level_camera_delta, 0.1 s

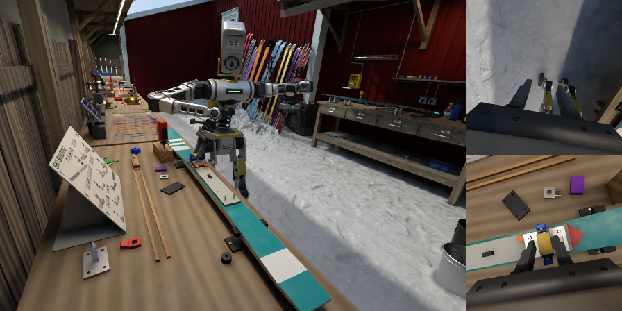R -150 390 1027, -37 91 -19, -46 0 89, 35. L 327 280 1273, 0 100 0, -90 0 -45, 50. Base. Camera 515, 2 36 93, 100 -6 0

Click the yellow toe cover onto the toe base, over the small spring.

R500500500501500500505 L500501500 B500500500
